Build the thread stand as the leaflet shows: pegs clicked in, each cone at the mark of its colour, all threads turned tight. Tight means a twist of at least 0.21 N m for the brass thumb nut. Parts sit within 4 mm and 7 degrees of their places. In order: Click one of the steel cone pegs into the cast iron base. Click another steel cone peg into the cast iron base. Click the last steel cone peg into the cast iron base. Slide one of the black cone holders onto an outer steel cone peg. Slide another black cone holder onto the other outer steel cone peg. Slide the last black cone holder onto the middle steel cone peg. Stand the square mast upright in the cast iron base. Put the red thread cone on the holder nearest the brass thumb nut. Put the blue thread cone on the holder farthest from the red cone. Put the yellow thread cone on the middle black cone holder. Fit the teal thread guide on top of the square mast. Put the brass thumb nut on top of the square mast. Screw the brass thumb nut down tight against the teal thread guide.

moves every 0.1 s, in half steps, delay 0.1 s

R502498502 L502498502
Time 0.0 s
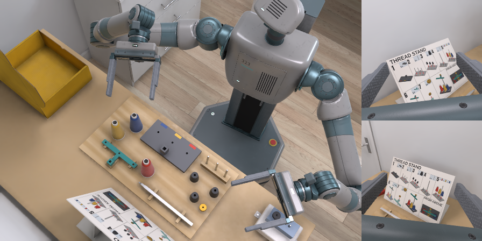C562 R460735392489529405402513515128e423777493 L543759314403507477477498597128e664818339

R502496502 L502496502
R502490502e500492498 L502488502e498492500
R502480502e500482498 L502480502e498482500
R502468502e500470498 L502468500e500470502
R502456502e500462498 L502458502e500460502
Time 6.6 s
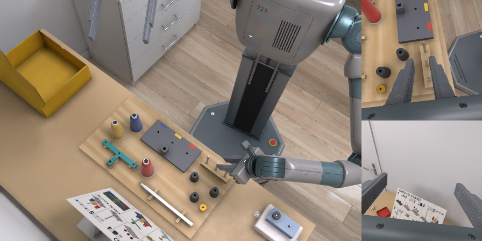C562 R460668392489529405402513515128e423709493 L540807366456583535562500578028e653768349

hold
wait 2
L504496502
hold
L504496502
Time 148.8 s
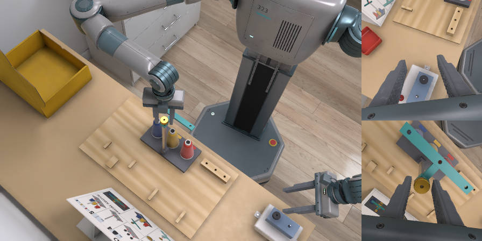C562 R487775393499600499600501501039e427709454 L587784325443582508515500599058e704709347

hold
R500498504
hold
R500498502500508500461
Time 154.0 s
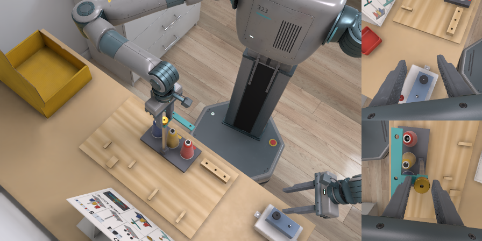C562 R487776393499600498442498419039e428714454 L587785325443582509515500599058e704709347

R500498502502366502500
R500498502502366502500e500488496
R500500502502364502500
R500498502502364502500
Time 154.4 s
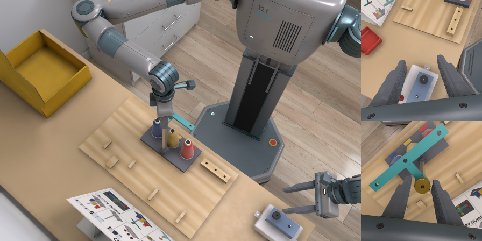C562 R487775393499600499518499402039e428713454 L587784325443582508515500599058e704709347

R500498502500364502500
R500498502500364502500e498484498
R500498504500372502500
R500498504500408502500
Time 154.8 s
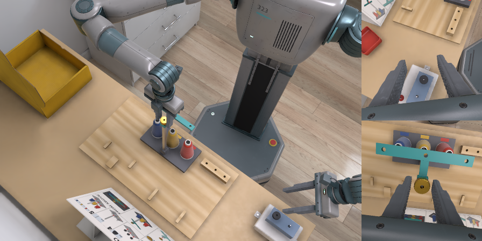C562 R486775393499600498584500445039e427711454 L587785325443582509515500599058e704708347

hold
hold
hold
hold
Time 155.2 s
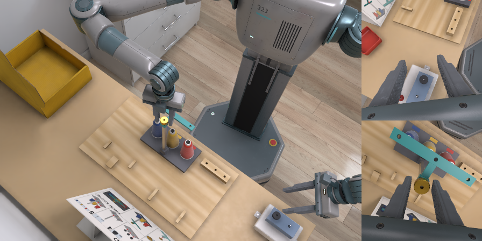C562 R487775393499600498596500473039e427709454 L587784325443582509515500599058e704709347

R500500502500542500461
R500500502500584498500
R500500500500616498500
R498500500500624498500
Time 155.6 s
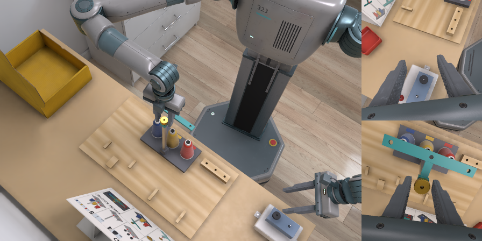C562 R487775393499600498584500446039e427710454 L587784325443582508515500599058e704709347

R498500500500624498500
R498500500500626498500e502508498
R498500500500626498500
R498500500500626498500
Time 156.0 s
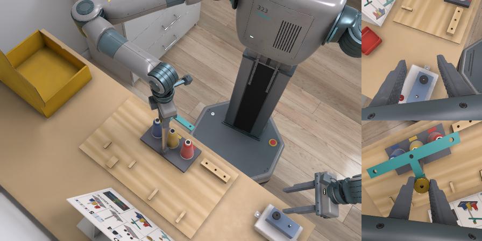C562 R486776392499600499526500403027e428712454 L587784325443582508515500599058e704709347

R498500500500626498500
R498500500500626498500e502510500
R498500502500626500500
R500500502500622500500
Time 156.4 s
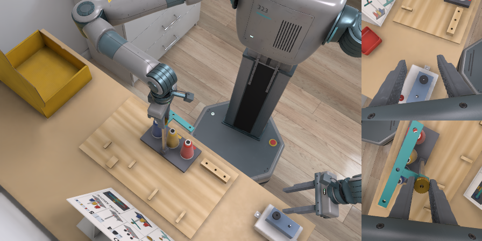C562 R486776392500600500453500412027e428714454 L587784325443582508515500599058e704708347

R500500502500602500500
R500500502500578500500
R500500504500560500500
R500500504500552500500e500498498
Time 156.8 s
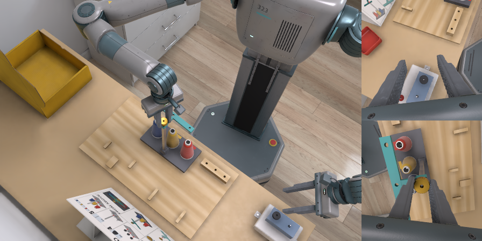C562 R486776392500600500412500452027e428715454 L587784325443582509515500599058e704708347

R500500504500550500500
R498500502502550500500
R500500502502550500500
R500500502500550500500
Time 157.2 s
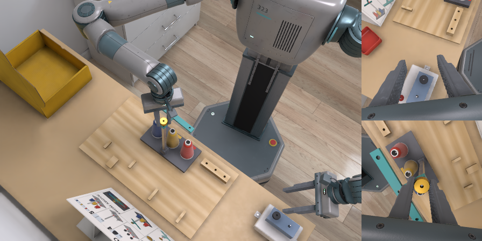C562 R486776392500600500401500484027e428715454 L587784325443582509515500599058e704709347

R500500504500550500500
R500500504500552500500
R500500504500552500500
R500500504500552500500
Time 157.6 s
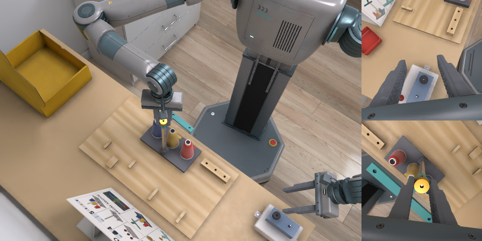C562 R486776392500600500401500511027e428716454 L587784325443582509515500599058e704709347

R500500502500550500500
R500500502500550500500
R500500502502550500500
R500500504500550500500
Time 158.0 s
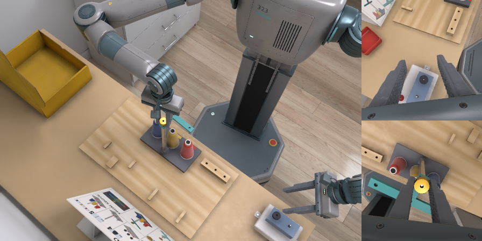C562 R486776392500600499408500540027e428717454 L587784325443582508515500599058e704709347

R500500504500550500500
R500500504500550500500e500502500
R498500502500552500500
R500500502502552500500
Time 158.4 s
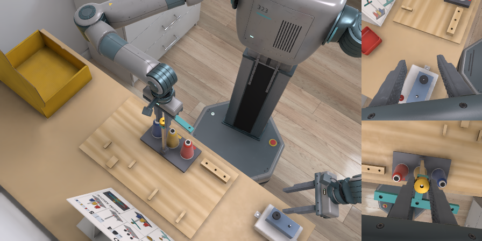C562 R486776392500600499424501565027e429718454 L587784325443582508515500599058e704708347

R500500502502552500500
R500500504500550500500
R500500504500550500500
R500500504500550500500
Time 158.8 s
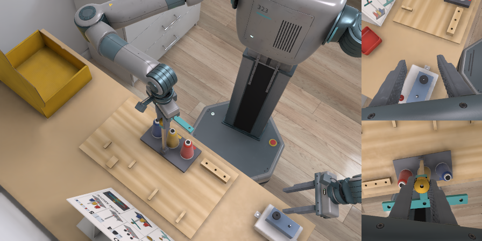C562 R486776392500600499448501585027e429719454 L587784325443582509515500599058e704708347

R500500504500550500500
R500500504500550500500
R500500504500550500500e502500496
R500500502502550500500
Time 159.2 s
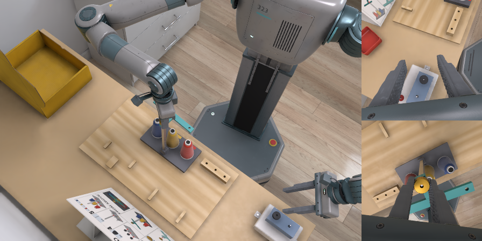C562 R486776392500600499479501598027e429720454 L587784325443582509515500599058e704708347

R500498502500492500500
hold
hold
hold
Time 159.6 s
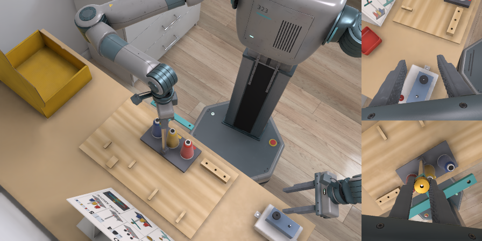C562 R486776392500600500476500597027e429719454 L587784325443582509515500599058e704709347

hold
R500498504500510500500
R500498504500522500500
R500498504500530500500
R500500504500532500500
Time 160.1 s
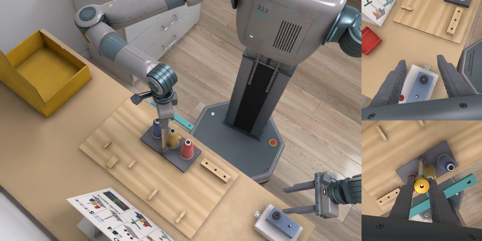C562 R486776392500600500481500598027e429720454 L587784325443582509515500599058e704708347

R500500504500522500500
R500500504500514500500
hold
hold
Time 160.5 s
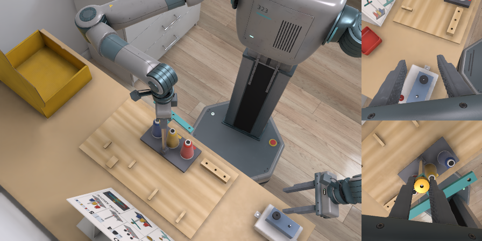C562 R486776392500600499494501600027e429720454 L587784325443582508515500599058e704708347

hold
R498500504500500500500
R498500504500496500500
hold
hold
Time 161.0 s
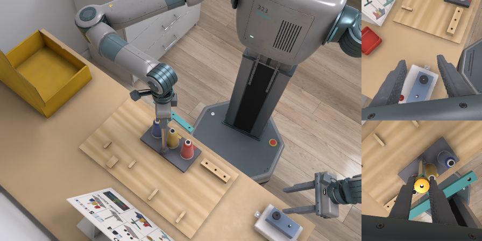C562 R486776392500600499493501600027e429720454 L587784325443582509515500599058e704708347

hold
R500500504500500500519
hold
R500498502
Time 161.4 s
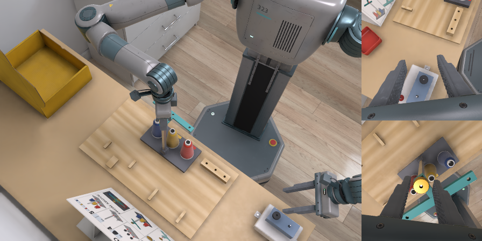C562 R486776392500600499493501600046e429720455 L587784325443582509515500599058e704708347

hold
R500496502
R500486502
R500470502
R494442502
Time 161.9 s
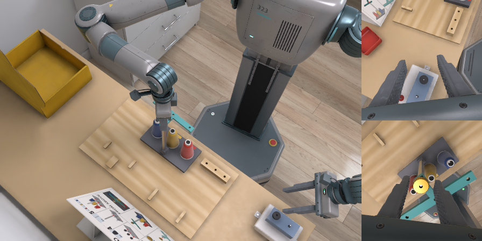C562 R486775392500600499493501600046e429720454 L587784325443582509515500599058e704708347

R484424503e490448500
R454422502e483428521
R426434503
R404460503
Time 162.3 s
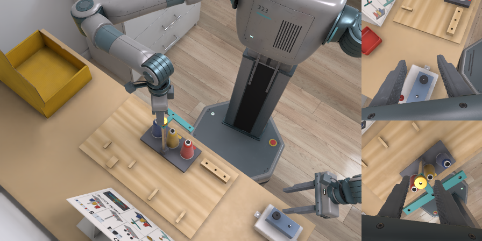C562 R480762392500600499493501600046e426709457 L587784325443582509515500599058e704708347

R402480504
R418494503
R442498500
R470498501
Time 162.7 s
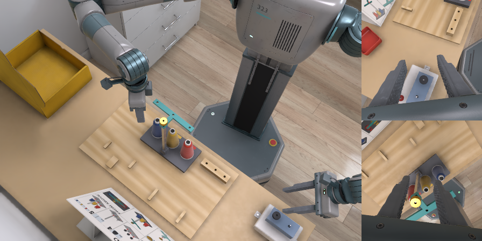C562 R466760392501600499493501600046e424707464 L587784325443582508515500599058e704708347

hold
R498498502
hold
hold
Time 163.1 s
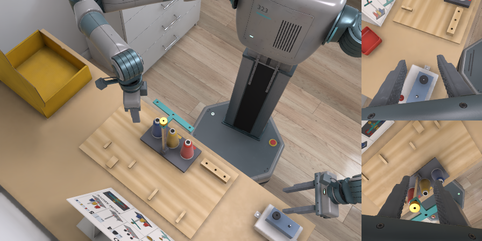C562 R463759392500600499493501600046e424707466 L587784325443582508515500599058e704708347

hold
hold
hold
hold
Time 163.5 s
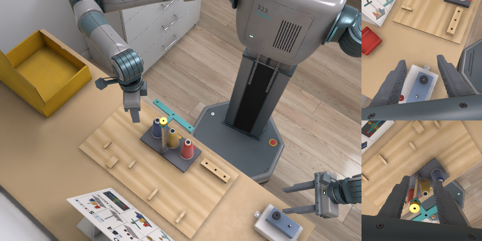C562 R463760392500600499493501600046e424707466 L587784325443582508515500599058e704708347

hold
hold
hold
hold
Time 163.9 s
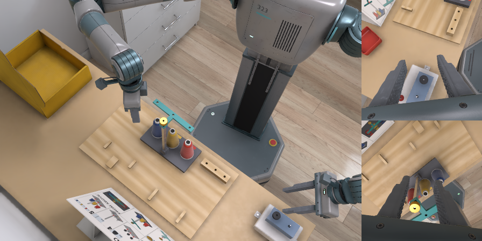C562 R463760392500600499493501600046e424707466 L587784325443582508515500599058e704708347

done
